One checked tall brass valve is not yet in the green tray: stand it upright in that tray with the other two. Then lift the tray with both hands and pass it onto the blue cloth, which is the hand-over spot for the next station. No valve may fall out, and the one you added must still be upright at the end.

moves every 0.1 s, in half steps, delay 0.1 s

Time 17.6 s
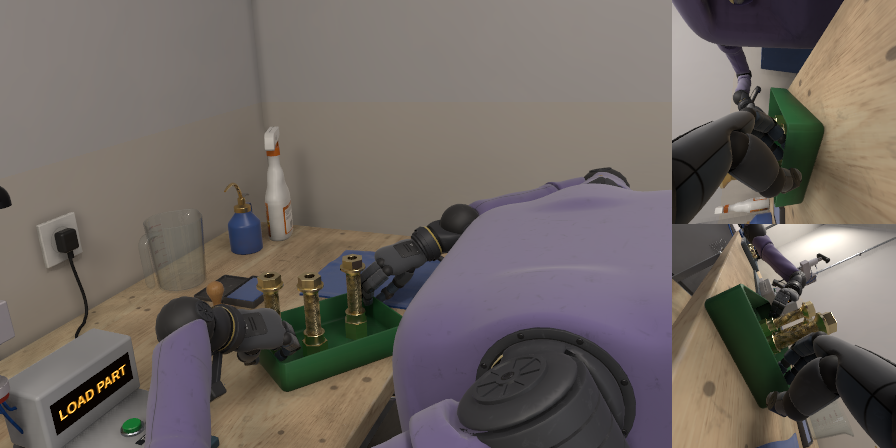C519 R509626501443581511430458442020t517522606i526557606m507557606e619591531 L466625456487575565407515465021t517479605i526443607m507443607e463613353

R503500497t500504500i500495500m500495500 Lt500496500i500505500m500505500
Rt500504500i500495500m500495500 Lt500496500i500505500m500505500
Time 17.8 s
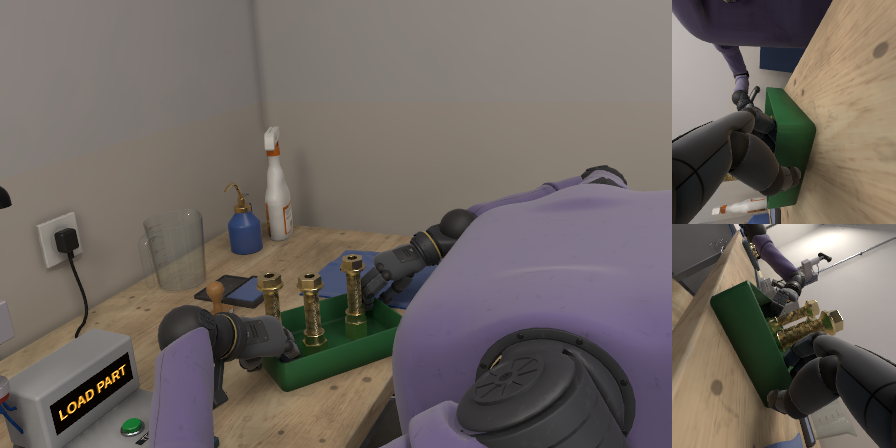C519 R508627500443581511430459442014t517524606i526554606m507554606e619591531 L466627456488575565407515466015t517477606i526446607m507446607e463614353

Rt499504500i500495500m500495500 L501498497t500496500i500501500m500501500
Rt499505500i500499500m500501500 Lt500496500i500499500
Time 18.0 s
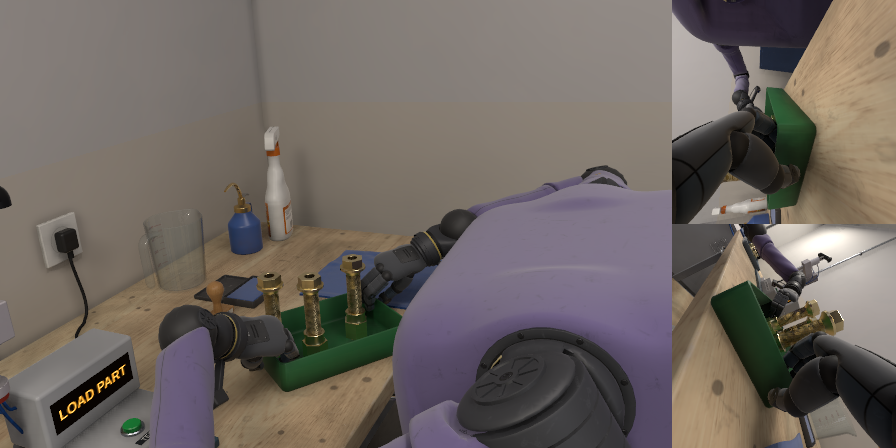C519 R508627500443581511430458442009t517526606i526551607m507551607e619591531 L466627456488575565407515466011t517475606i526448607m507448607e463614353

Rt500505500i500501500m500501500 Lt500495500
Rt500505500 Lt500495500
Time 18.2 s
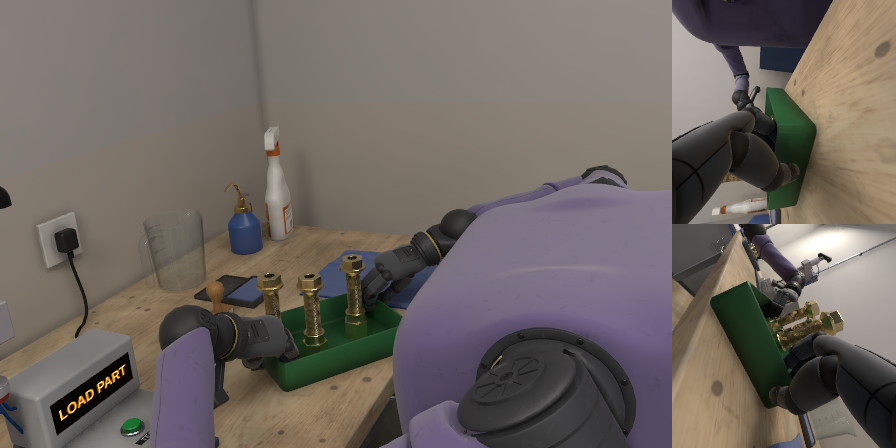C519 R508627500443581511430458442006t517529606i526550607m507550607e619591531 L466627456488575565407515466009t517472606i526448607m507448607e463614353

Rt500505500 Lt500495500
Rt500505498i500496498m500497499 Lt500495500
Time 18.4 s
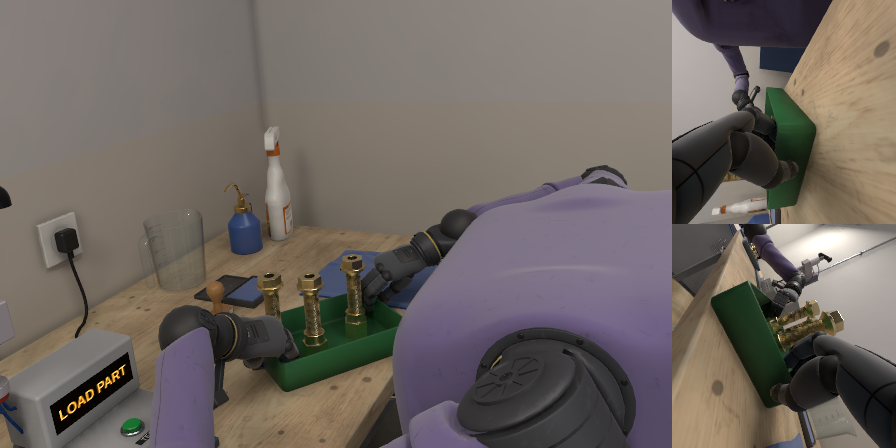C519 R508627500443581511430459442004t517531606i526551607m507551607e619591531 L466627456488575565407515466007t517469606i526447607m507447607e463614353

Rt502515494i500488495m500493497 Li500501500
Rt503525487i500482490m500489495 Lt500494498i500506498m500504499
